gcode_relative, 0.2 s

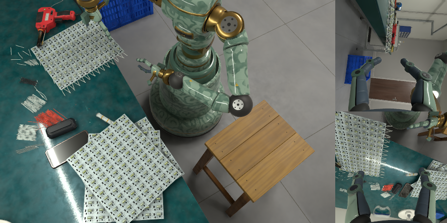R 383 -163 987, 0 0 -100, 0 100 0, 83, tips 0 -50 96, 0 49 97. L 302 -79 775, 11 -99 -7, 1 -7 100, 30, tips 0 21 96, 0 -20 97. Camera 777 395 1738, -35 -24 -91, -58 81 0

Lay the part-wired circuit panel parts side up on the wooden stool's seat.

T2 G91 G1 X-10.9 Y-21.8 Z-11.4 A-3.8 B-0.6 C6.5 S30.3
